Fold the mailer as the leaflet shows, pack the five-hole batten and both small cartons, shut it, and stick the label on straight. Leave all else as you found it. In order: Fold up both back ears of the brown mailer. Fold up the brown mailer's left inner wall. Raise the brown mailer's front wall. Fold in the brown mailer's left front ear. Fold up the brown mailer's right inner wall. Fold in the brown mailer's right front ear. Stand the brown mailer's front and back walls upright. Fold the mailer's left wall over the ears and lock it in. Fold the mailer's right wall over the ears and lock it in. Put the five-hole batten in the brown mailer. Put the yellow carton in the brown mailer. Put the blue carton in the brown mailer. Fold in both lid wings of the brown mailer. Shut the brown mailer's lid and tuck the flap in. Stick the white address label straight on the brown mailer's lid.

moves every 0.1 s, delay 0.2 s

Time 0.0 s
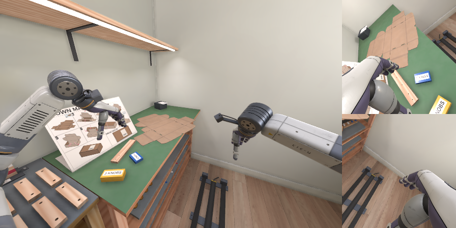C521 R572582356500600500544500590096t515488623i521606624m504606625r487607622l472604602e610549267 L439557355500600500456500410096t515512623i521394624m504394625r487393622l472396602e377563298 E526521

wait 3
Re501499500 Le503506505
L500501500
R500501500e501496500 Le506511509
Re501496499 Le507511508
Re501494499 Le508510508
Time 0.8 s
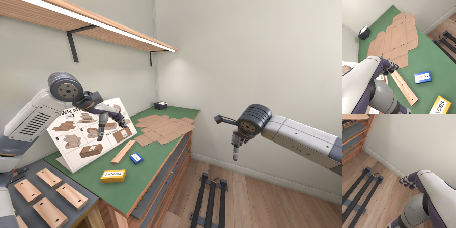C521 R572583356500600500544500590096t515488623i521606624m504606625r487607622l472604602e610550267 L439559355500600500456500410096t515512623i521394624m504394625r487393622l472396602e378566300 E526521

Re502494500 Le507508506
Re502494500 Le507507505
Re502493500 Le507507504
Re501493500 Le507507503
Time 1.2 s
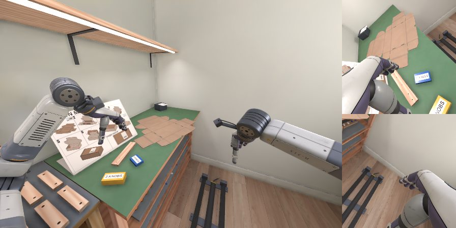C521 R572588356500600500544500590096t515488623i521606624m504606625r487607622l472604602e610553267 L439563355500600500456500410096t515512623i521394624m504394625r487393622l472396602e380575302 E526521

Re501491500 Le507505501
Re502491500 Le507504500
Re502490499 Le507504498
Re501490499 L500501500e507503497
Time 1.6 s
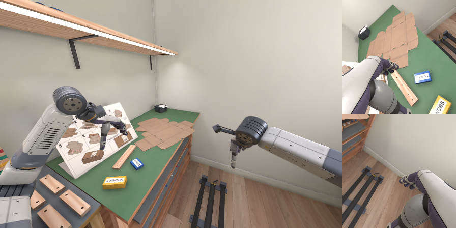C521 R572594356500600500544500590096t515488623i521606624m504606625r487607622l472604602e611556267 L439570355500600500456500410096t515512623i521394624m504394625r487393622l472396602e383583304 E526521

Re501489499 Le506502495
Re501489500 Le506501494
Re501488500 Le506500493
Re501489500 Le506499492
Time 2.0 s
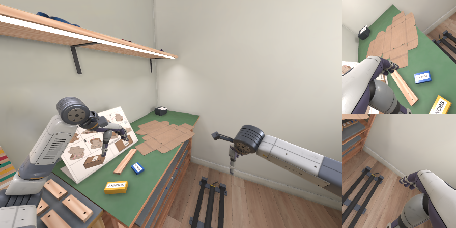C521 R572602356500600500544500590096t515488623i521606624m504606625r487607622l472604602e611560266 L439578355500600500456500410096t515512623i521394624m504394625r487393622l472396602e386593303 E526521

Re500489500 Le506499491
R500501500e500489500 Le506498490
Re500488500 Le505497489
Re500489500 Le505496488
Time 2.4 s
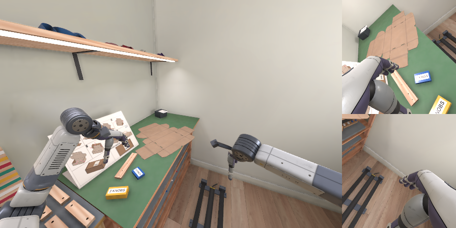C521 R572611356500600500544500590096t515488623i521606624m504606625r487607622l472604602e612564266 L439587355500600500456500410096t515512623i521394624m504394625r487393622l472396602e388601299 E526521

Re499489500 Le505495487
Re499488500 Le505494486
Re499488500 Le505494486
Re499488500 Le505493486
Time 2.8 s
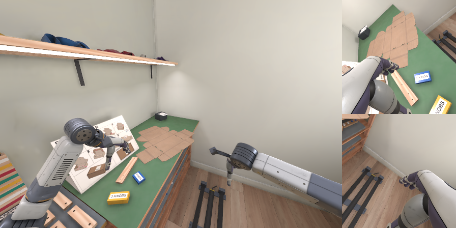C521 R572620356500600500544500590096t515488623i521606624m504606625r487607622l472604602e612569266 L439596355500600500456500410096t515512623i521394624m504394625r487393622l472396602e390609295 E526521

Re498489500 Le504492486
Re498488500 Le504491485
Re498489500 Le505491485
Re498488500 Le505490485
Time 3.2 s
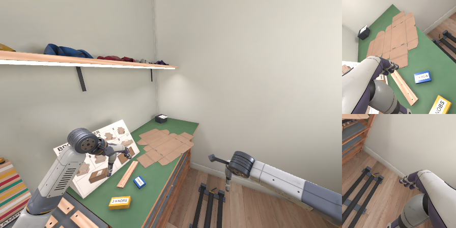C521 R572631356500600500544500590096t515488623i521606624m504606625r487607622l472604602e611573266 L439606355500600500456500410096t515512623i521394624m504394625r487393622l472396602e393615288 E526521

Re497488500 Le505490485
Re497488500 Le504489484
R500499500e497489500 Le504488484
Re497489500 Le504487485
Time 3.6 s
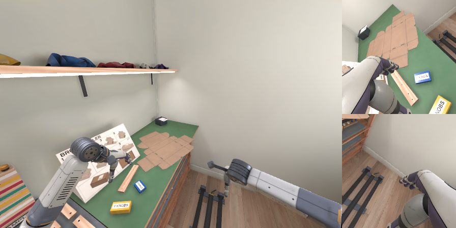C521 R572638356500600500544500590096t515488623i521606624m504606625r487607622l472604602e610578266 L439614355500600500456500410096t515512623i521394624m504394625r487393622l472396602e394621284 E526521

Re496488500 L500500499e504487485
Re496489500 Le505487486
Re496490500 Le505487487
Re496491500 L500499500e504488489
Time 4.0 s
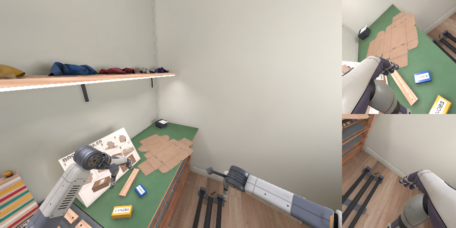C521 R572647356500600500544500590096t515488623i521606624m504606625r487607622l472604602e609582266 L439623355500600500456500410096t515512623i521394624m504394625r487393622l472396602e396624278 E526521

Re497493500 Le503490491
Re497493500 Le502491492
Re498494500 Le502492493
R500499500
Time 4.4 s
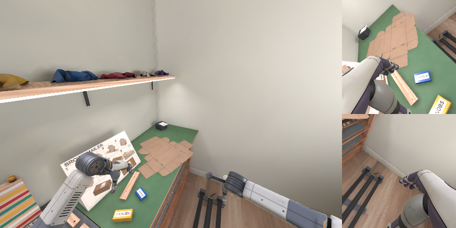C521 R572654356500600500544500590096t515488623i521606624m504606625r487607622l472604602e607586266 L439630355500600500456500410096t515512623i521394624m504394625r487393622l472396602e397627273 E526521

Re498496500 Le502495496
hold
Re499496500 Le501495496
hold
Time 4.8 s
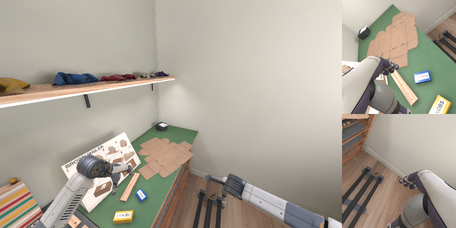C521 R572658356500600500544500590096t515488623i521606624m504606625r487607622l472604602e607587266 L439633355500600500456500410096t515512623i521394624m504394625r487393622l472396602e398628271 E526521

hold
hold
hold
hold
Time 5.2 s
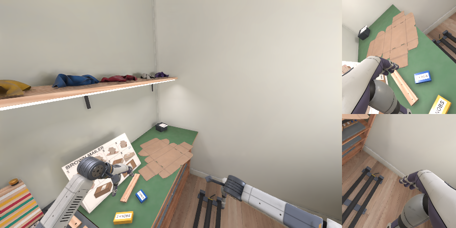C521 R572659356500600500544500590096t515488623i521606624m504606625r487607622l472604602e606588266 L439634355500600500456500410096t515512623i521394624m504394625r487393622l472396602e398628270 E526521

R499500500500500501500
R497501498500501503500
R494503496499502505500
R491505494498503509500
R486506492497503513500e503502496
R483506490497504516500e504503494
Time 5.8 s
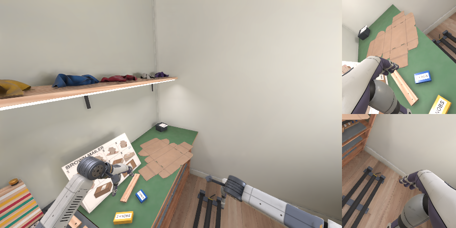C521 R571659355497600500545502589096t515488623i521606624m504606625r487607622l472604602e606588266 L439634355500600500456500410096t515512623i521394624m504394625r487393622l472396602e398628270 E526521

R479505488497506519500e505504493
R475505487496508522500e505507491
R473503486495509526500e506508490
R470499486494511529500e507509488
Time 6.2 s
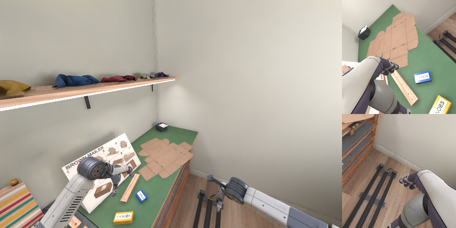C521 R563662351476597497548515586096t515488623i521606624m504606625r487607622l472604602e608590264 L439634355500600500456500410096t515512623i521394624m504394625r487393622l472396602e398628270 E526521

R469495485494512531500e508510486
R468490486493514534500e508510485
R469484487492516536500e508510484
R472478489491519538500e509511482
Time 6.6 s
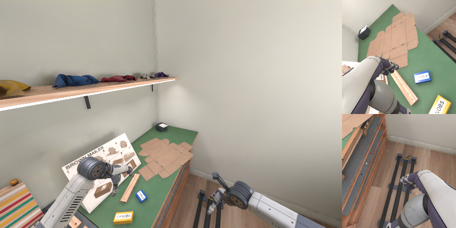C521 R551661346442581496550539577096t515488623i521606624m504606625r487607622l472604602e610593259 L439634355500600500456500410096t515512623i521394624m504394625r487393622l472396602e398628270 E526521

R475472492490520540500e509511481
R482468495488522542500e509511480
R488464498487523542500e508511479
R497462501486524543500e508512477
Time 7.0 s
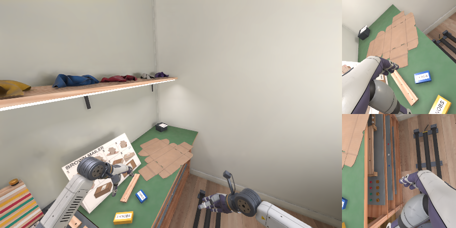C521 R538652342410543508539570560096t515488623i521606624m504606625r487607622l472604602e613598253 L439634355500600500456500410096t515512623i521394624m504394625r487393622l472396602e398628270 E526521

R505460504485525544500e508511476
R516461506483527545500e509510475
R525463508481528545500e508509474
R533469508480528545500e508509473
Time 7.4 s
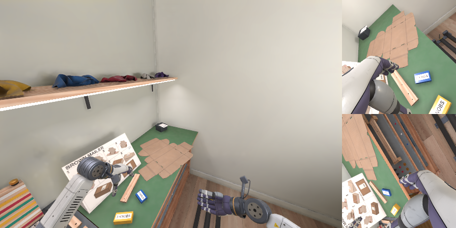C521 R536635343407492536506593537096t515488623i521606624m504606625r487607622l472604602e617602244 L439634355500600500456500410096t515512623i521394624m504394625r487393622l472396602e398628270 E526521

R540475507479527545500e507509473
R547482505478528546500e507508472
R551489503477528545500e506506472
R552498499477527544500e505505472
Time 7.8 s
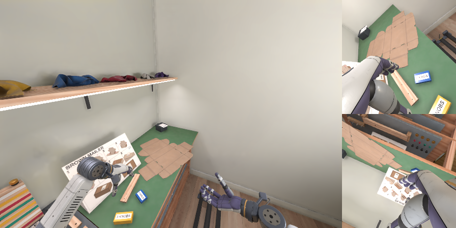C521 R549621348444459572459589519096t515488623i521606624m504606625r487607622l472604602e620604234 L439634355500600500456500410096t515512623i521394624m504394625r487393622l472396602e398628270 E526521

R552506494476526544500
R551513490475525543500
R546519485475524541500
R541523481475523540500e504502474
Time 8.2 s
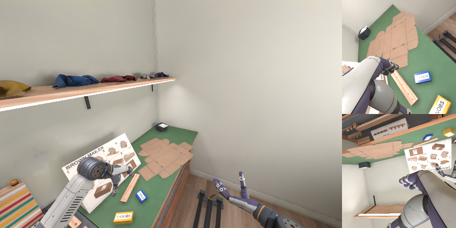C521 R572620348500469595420557518096t515488623i521606624m504606625r487607622l472604602e622606224 L439635355500600500456500410096t515512623i521394624m504394625r487393622l472396602e398628270 E526521

R534527476475522539500
R527528473475521537500
R521528469476520535500e503497477
R514528467476518533500e502497478
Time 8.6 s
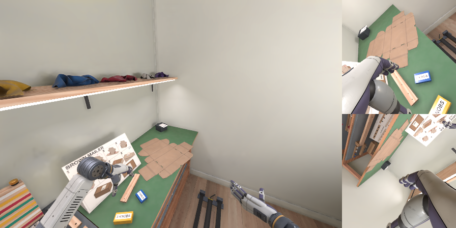C521 R590630341536513593407516534096t515488623i521606624m504606625r487607622l472604602e624606214 L439634355500600500456500410096t515512623i521394624m504394625r487393622l472396602e398628270 E526521

R508526465476516532500e502497479
R503522465477515530500e503495481
R498519466479513528500e503494483
R495517466479512525500e502494484
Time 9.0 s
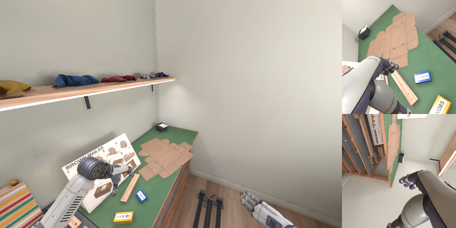C521 R596643327540559570418489556096t515488623i521606624m504606625r487607622l472604602e625605205 L439634355500600500456500410096t515512623i521394624m504394625r487393622l472396602e398628270 E526521

R492513467481510523500e502494486
R490510468482509521500e501495488
R490507471483508519500e502495488
R489505474484507517500e501495491
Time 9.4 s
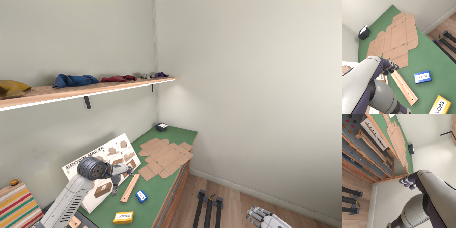C521 R594651313523586545434481572096t515488623i521606624m504606625r487607622l472604602e626602198 L439634355500600500456500410096t515512623i521394624m504394625r487393622l472396602e398628270 E526521

R490503477486506515500e501495492
R491501481489505512500e501496493
R492501484491504510500e501497494
R493501487493502507500e501497496
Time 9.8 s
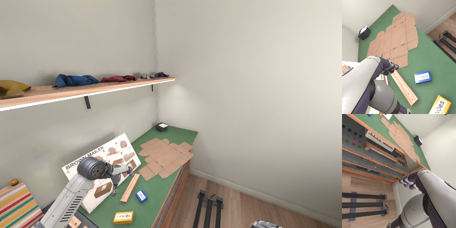C521 R589653302505597524446482582096t515488623i521606624m504606625r487607622l472604602e627600194 L439634355500600500456500410096t515512623i521394624m504394625r487393622l472396602e398628270 E526521

R495499491495501505500e500498497
R497499495497501503500
R499500498498501502500
hold
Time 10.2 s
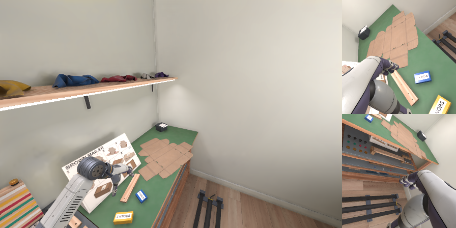C521 R586653296495599514451485586096t515488623i521606624m504606625r487607622l472604602e627599192 L439634355500600500456500410096t515512623i521394624m504394625r487393622l472396602e398628270 E526521

R500500500
hold
hold
L507502497500503500500
L517505495501508499500
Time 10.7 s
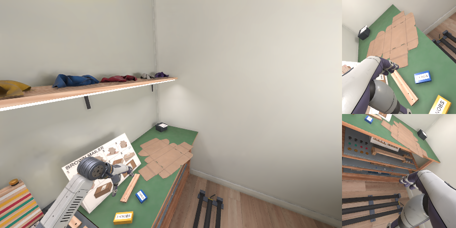C521 R585653295493599512452486587096t515488623i521606624m504606625r487607622l472604602e627599192 L439635355500600500456500410096t515512623i521394624m504394625r487393622l472396602e398628270 E526521

L532510490501514498500
L543513487502520497500
L551516485502523497500
L554517484502525497500
